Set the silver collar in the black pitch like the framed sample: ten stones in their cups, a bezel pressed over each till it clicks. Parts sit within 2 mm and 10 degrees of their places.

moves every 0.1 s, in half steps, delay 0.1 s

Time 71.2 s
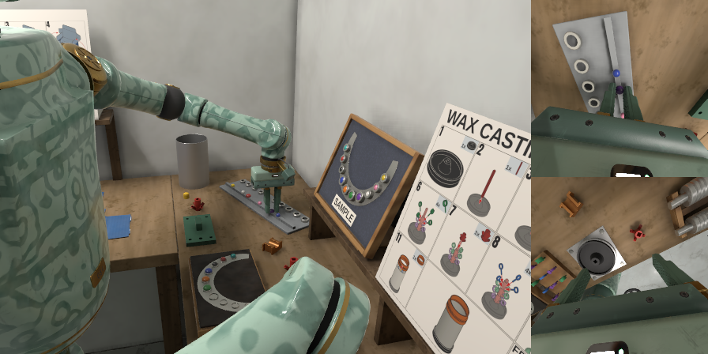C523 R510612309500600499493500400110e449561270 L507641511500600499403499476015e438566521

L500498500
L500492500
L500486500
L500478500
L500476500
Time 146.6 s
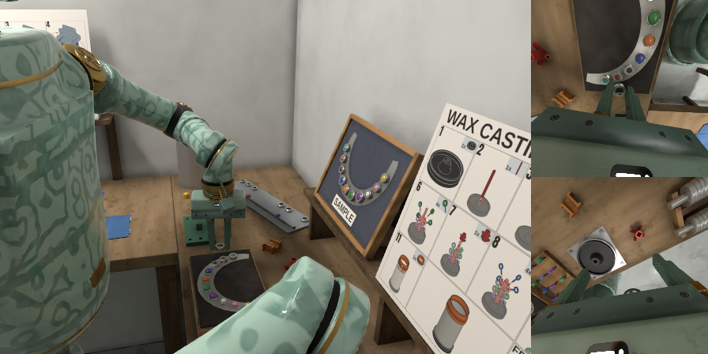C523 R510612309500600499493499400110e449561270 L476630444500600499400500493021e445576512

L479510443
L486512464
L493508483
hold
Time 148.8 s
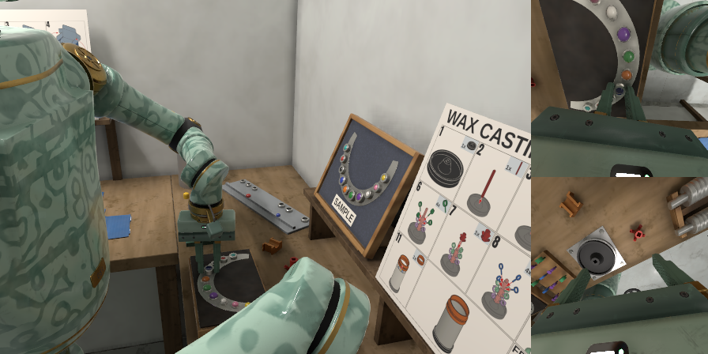C523 R510612309500600500493500400110e449561270 L473635433500600499400499493021e451583502

L497502503
L497504501
L498506499
hold
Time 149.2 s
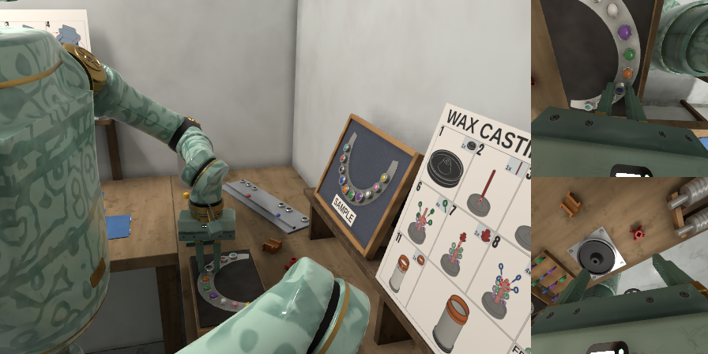C523 R510612309500600500493500400110e449561270 L473635433500600499400500493021e450583503

hold
L498502499
L496500499
hold
L497502497
L499502497
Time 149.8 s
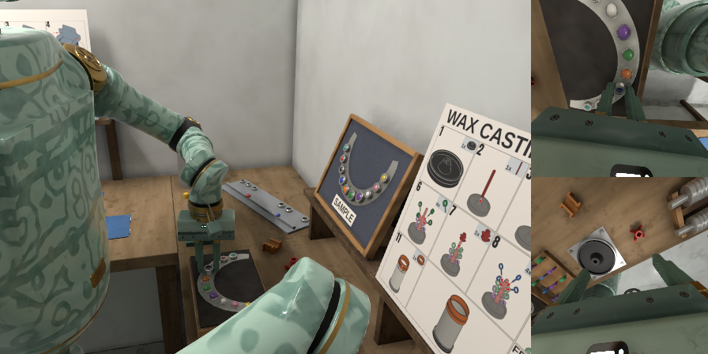C523 R510612309500600500493500400110e449561270 L472635433500600499400500493021e451583503

L501502498
L503502499
L504500501
L501498504
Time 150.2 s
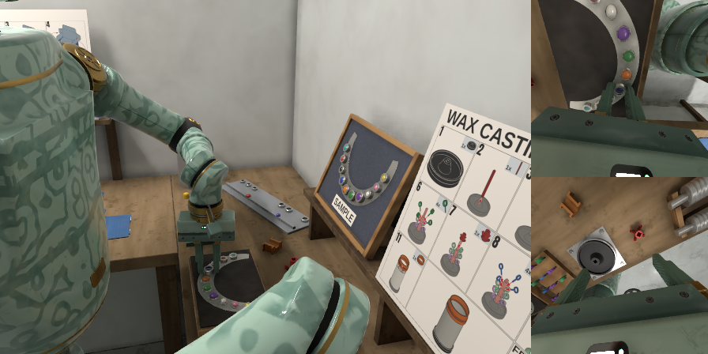C523 R510612309500600500493500400110e449561270 L472635433499600499400499493021e451583502

hold
L499500504
L497500503
L497500501
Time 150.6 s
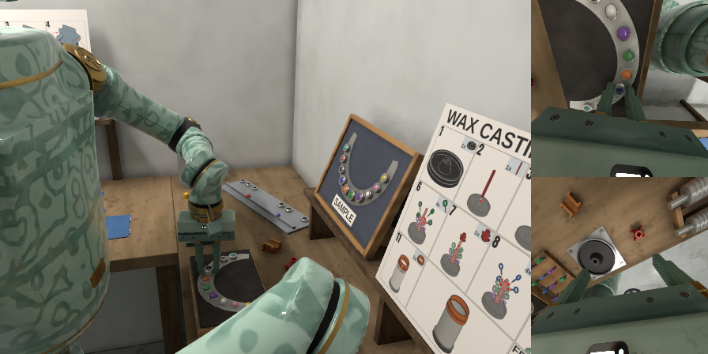C523 R510612309500600500493500400110e449561270 L472635433500600499400499493021e450583503

L498500499
L499498497
L501498498
L504500499
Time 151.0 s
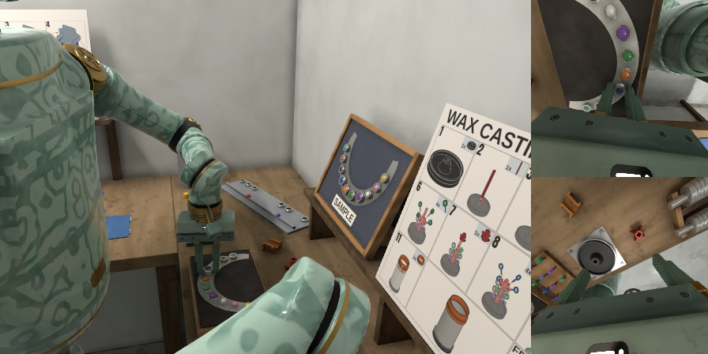C523 R510612309500600499493499400110e449561270 L472635433500600499400500493021e451583502

L503500503
L503498505
L503500505
L501502504
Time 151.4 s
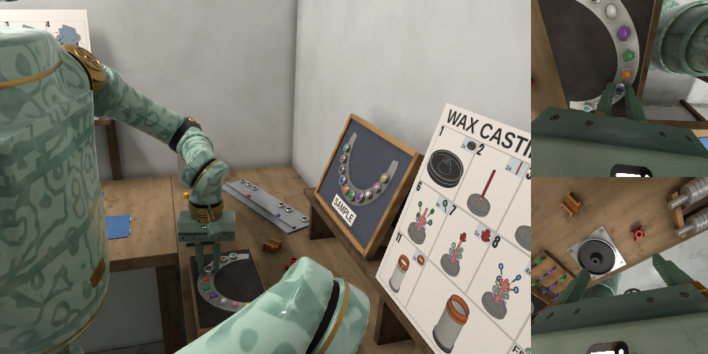C523 R510612309500600500493500400110e449561270 L472635433499600499400499493021e451583503

L499504502
hold
hold
L500504500
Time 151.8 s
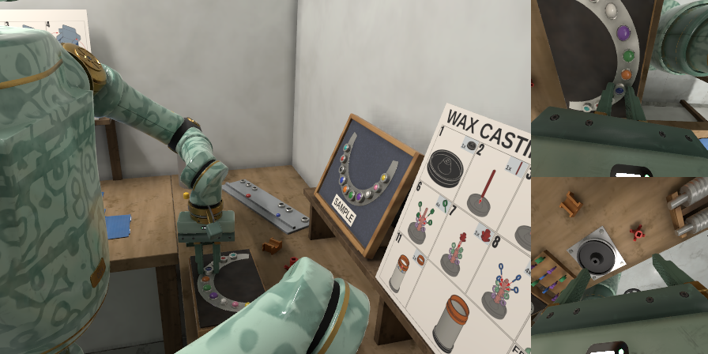C523 R510612309500600500493500400110e449561270 L472635433500600499400500493021e450583503

L500508500
L500512500
L500514500
L499514502
L499512502
L499504502
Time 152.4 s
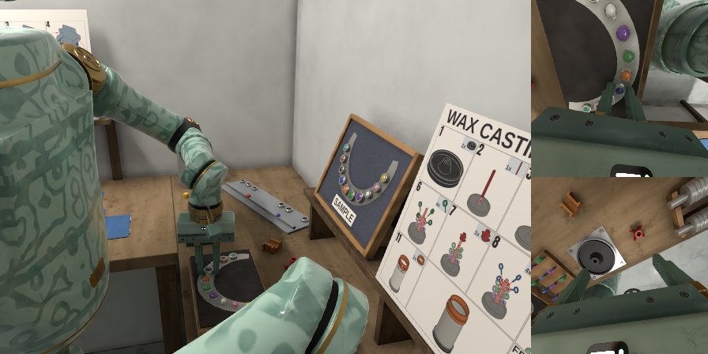C523 R510612309500600500493500400110e449561270 L472636433500600499400500493021e450583502

L499496502
Le498504499
hold
hold
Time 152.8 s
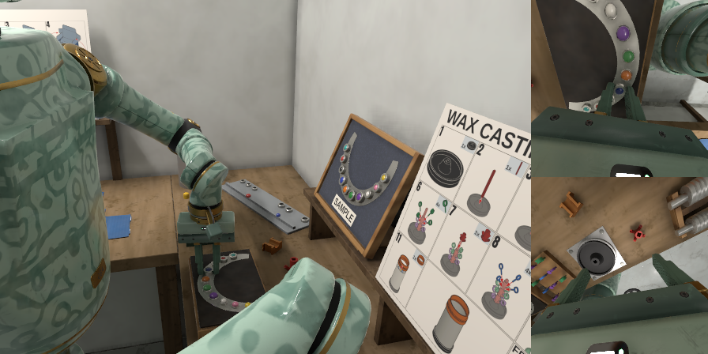C523 R510613309500600500493500400110e449562270 L472636433500600499400500493021e450584502

hold
L499494502501500498510
L499494502501500498505
hold
hold
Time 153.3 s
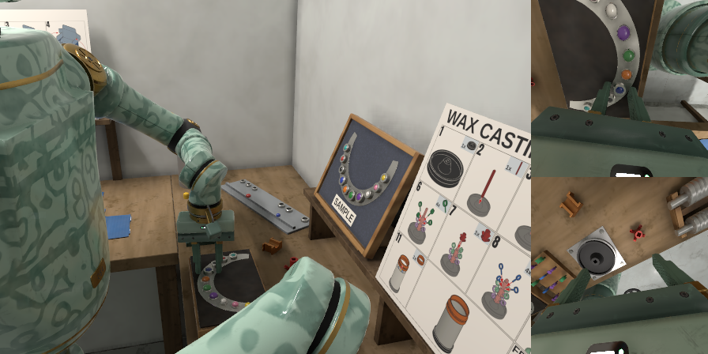C523 R510612309500600499493500400110e449561270 L472635433501600499400500493027e450584503

hold
L500492500
L501482503
L512476521500498500500
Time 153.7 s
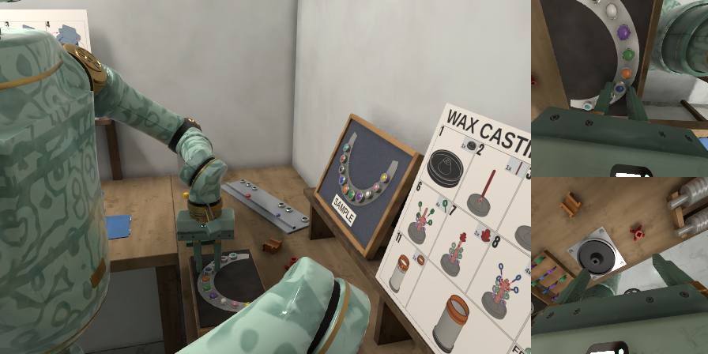C523 R510612309500600499493500400110e449561270 L472634433500600499400500493026e450583503

L526476544499496502505
L537484567499496502500
L547494582500496500500
L549500587500494500500
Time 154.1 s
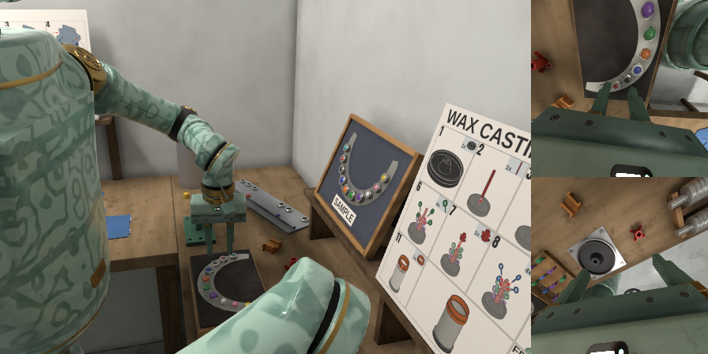C523 R510612309500600500493500400110e449561270 L479630444500600499400500491031e448577509

L549500587
L551498590501496498500
L551498590501494498500
L549500587501494498500
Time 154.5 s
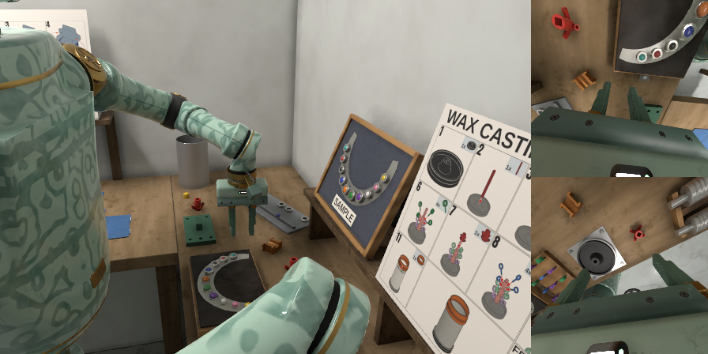C523 R510612309500600500493500400110e449561270 L490630464500600499401500487031e441571517

L549500587502494501500
L549498587502494501500
L549498587501494498500
L549500587501494498500
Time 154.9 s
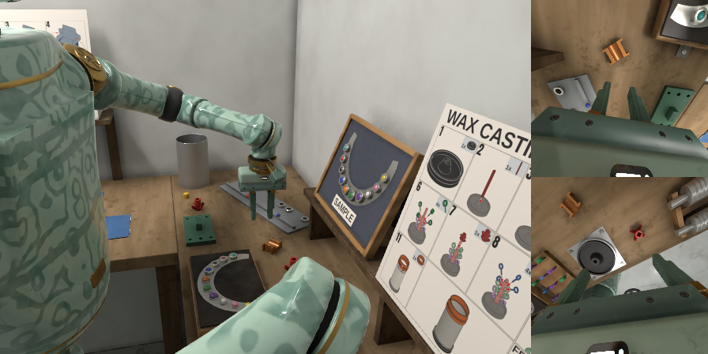C523 R510612309500600500493500400110e449561270 L501630484499600499402499483031e439567520

L549500587501494498500
L550502586501496498500
L549506583501496498500
L544518577503494499500
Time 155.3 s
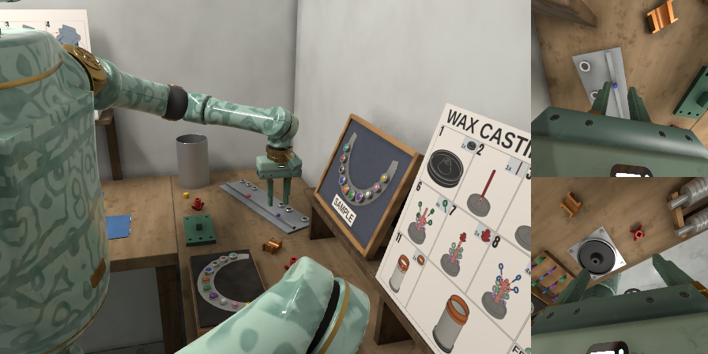C523 R510612309500600499493500400110e449561270 L512630503500600498402499479031e441566520

L538528565
L524534543503498499500
L512530521
L506518508
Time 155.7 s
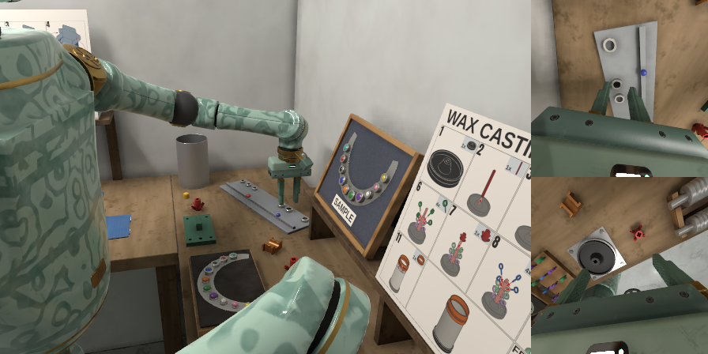C523 R510612309500600499493499400110e449561270 L519636516500600499403499476031e447569515

hold
hold
hold
hold
L498508499
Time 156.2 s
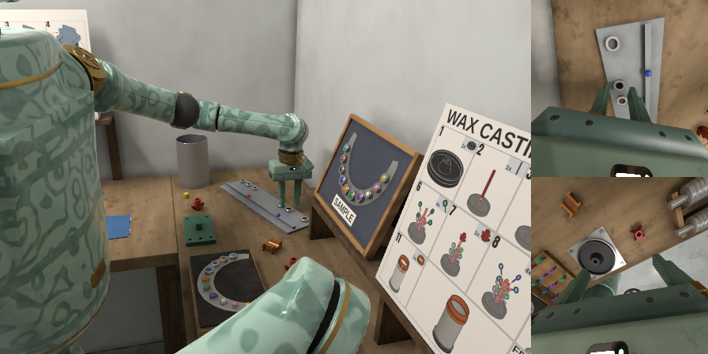C523 R510612309500600499493500400110e449561270 L519638516500600499403500476031e448570514

L498516499
L500520500
L501516498
L500510500
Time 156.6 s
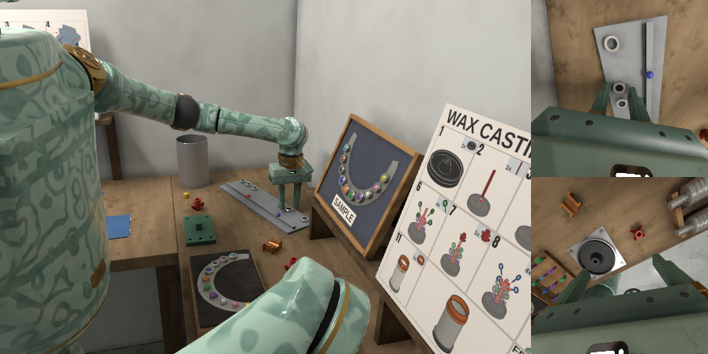C523 R510612309500600499493500400110e449561270 L519641516500600499403500476031e448571513

L500504500
hold
hold
L498500499500498500469
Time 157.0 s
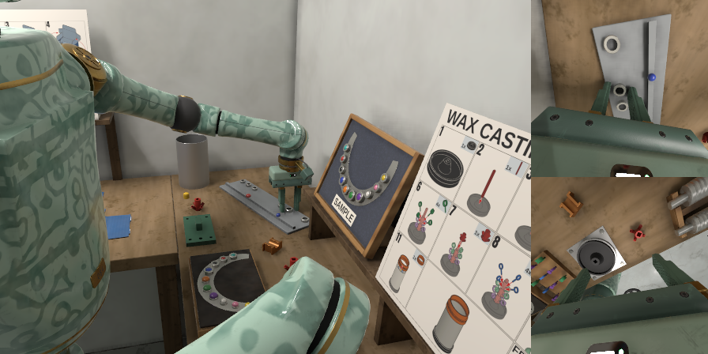C523 R510612309500600499493500400110e449561270 L520642516500600499403500476031e448572513

hold
hold
L500498500
L500496500
L500490500
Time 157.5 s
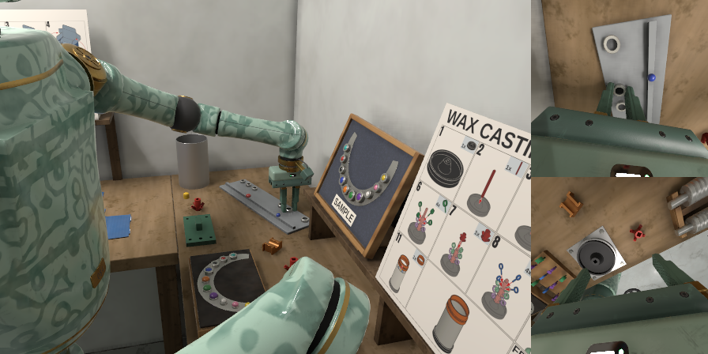C523 R510612309500600499493500400110e449561270 L519642516500600500403500476021e448572513

L500478500
L498464499
L498466499
hold
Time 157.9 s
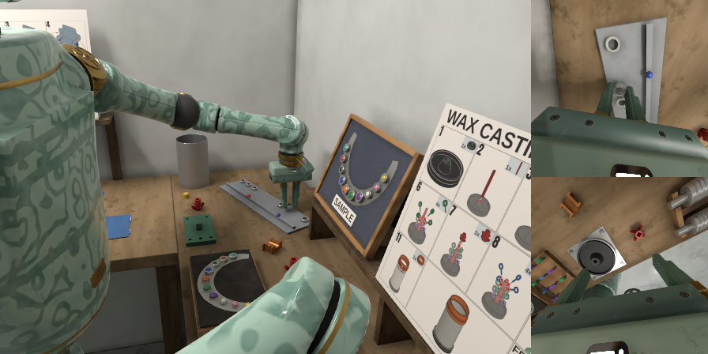C523 R510612309500600499493500400110e449561270 L520638516501600500403500476021e448570514

L500496500
hold
hold
L492482485
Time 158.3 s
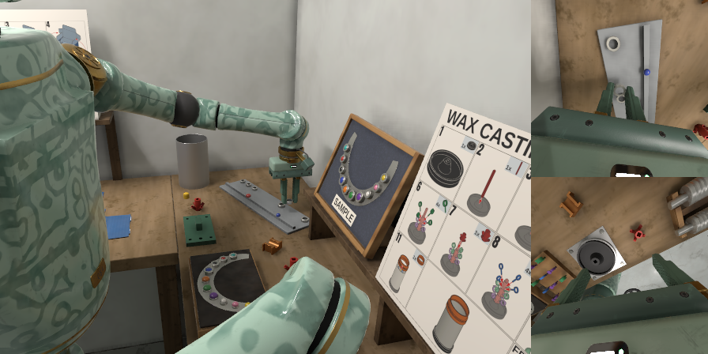C523 R510612309500600499493500400110e449561270 L520636516500600499403500476021e447569515

L483466467
L466470443
L454480420
L448490407
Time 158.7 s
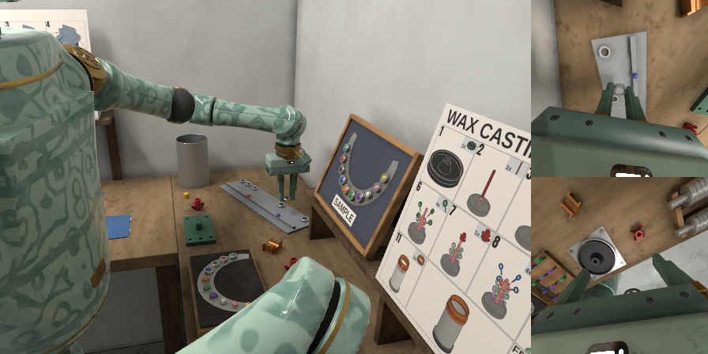C523 R510612309500600499493500400110e449561270 L516631509501600500403501476021e444567518

L447498403
L447502403
L447500403
L445500402
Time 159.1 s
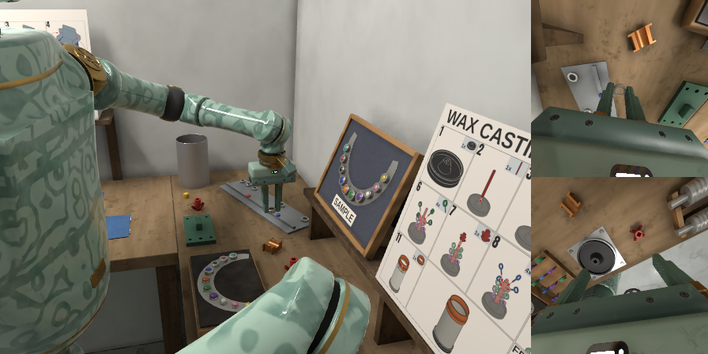C523 R510612309500600499493500400110e449562270 L505630488501600500403501475021e440567520

L445500402
L445500402
L447500403
L447500403e523532468
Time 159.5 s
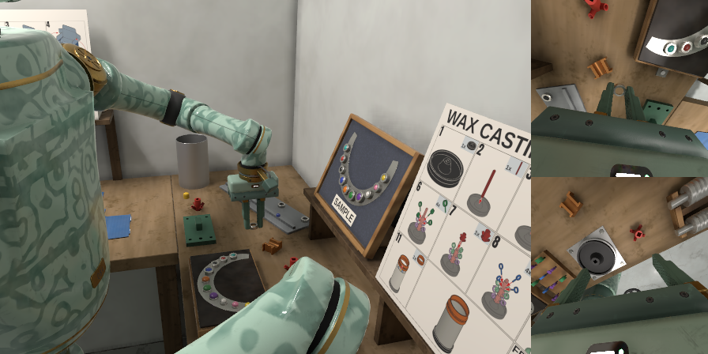C523 R510612309500600499493499400110e449561270 L493630467501600500403501475021e441570518

L447500403
L447500403
L449500406
L450500408
